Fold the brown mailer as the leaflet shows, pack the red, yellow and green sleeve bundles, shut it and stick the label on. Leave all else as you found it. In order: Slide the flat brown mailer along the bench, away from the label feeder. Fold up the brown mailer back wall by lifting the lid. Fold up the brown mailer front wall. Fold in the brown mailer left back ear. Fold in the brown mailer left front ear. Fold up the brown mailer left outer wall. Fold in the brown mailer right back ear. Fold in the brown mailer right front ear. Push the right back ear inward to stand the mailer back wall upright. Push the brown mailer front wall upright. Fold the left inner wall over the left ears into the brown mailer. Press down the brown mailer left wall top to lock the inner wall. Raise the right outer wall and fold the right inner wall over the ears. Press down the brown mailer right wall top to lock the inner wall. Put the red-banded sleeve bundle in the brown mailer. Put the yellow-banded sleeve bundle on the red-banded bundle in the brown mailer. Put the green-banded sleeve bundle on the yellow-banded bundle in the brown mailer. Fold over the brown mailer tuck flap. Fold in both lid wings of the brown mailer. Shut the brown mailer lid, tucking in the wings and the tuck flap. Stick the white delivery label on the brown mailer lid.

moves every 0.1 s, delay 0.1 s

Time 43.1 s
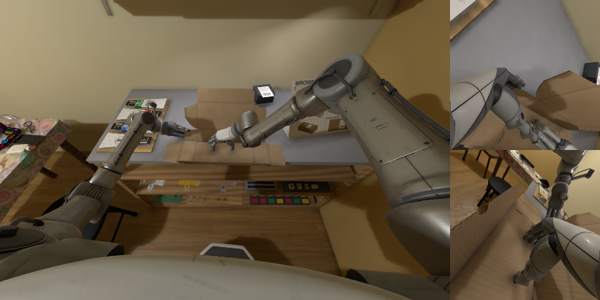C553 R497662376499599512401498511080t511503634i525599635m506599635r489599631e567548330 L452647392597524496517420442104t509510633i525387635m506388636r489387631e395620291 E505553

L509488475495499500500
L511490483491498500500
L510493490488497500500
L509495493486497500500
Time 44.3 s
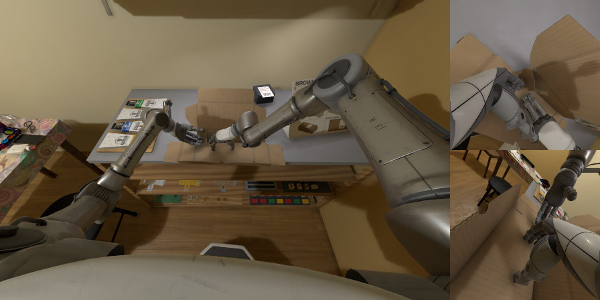C553 R497662376500599512401498511079t511504634i525599635m506599635r489599631e567548330 L472642382597524496522407471104t509510633i524387634m506387635r489387631e399622291 E505553

hold
L501500500
hold
hold
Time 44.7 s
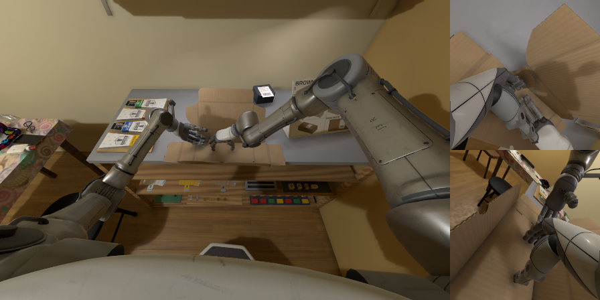C553 R497662376499599512401498511079t511504634i525599636m506599635r489599631e567548330 L474643384597524496522407471104t509510633i525389635m506387635r489387631e402622293 E505553

Li500499500
hold
Rt500498500 L500500501
Li501498499
Li501497499
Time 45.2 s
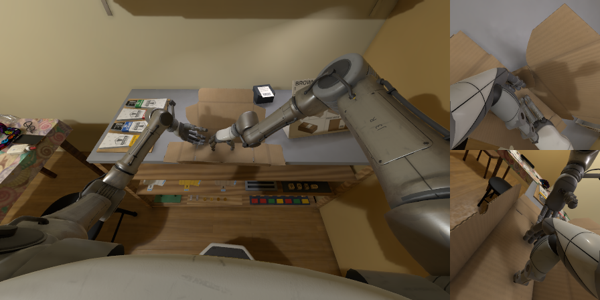C553 R497662376499599512401498511079t511504634i525599636m506599635r489599631e567548330 L473644384597524496522407471104t509510633i525390636m506387635r489387631e402622294 E505553

Ri502498500 Li501496499
Li501495498
Rt500498499 L494498498i500495498
L481496494
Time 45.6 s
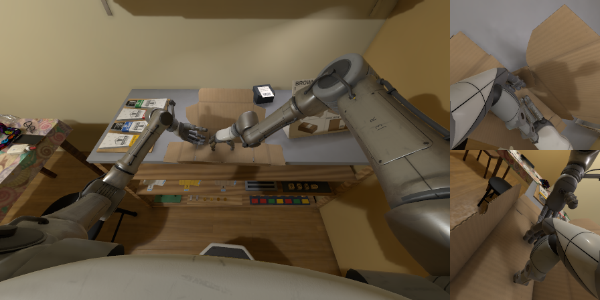C553 R497662376500599512401498511079t511504634i525599635m506599635r489599631e567548330 L473644384597524496522407471104t509510633i525389635m506387635r489387631e402622294 E505553

L468496494
L460498498
L455499500i500501501
L451497499i500502501
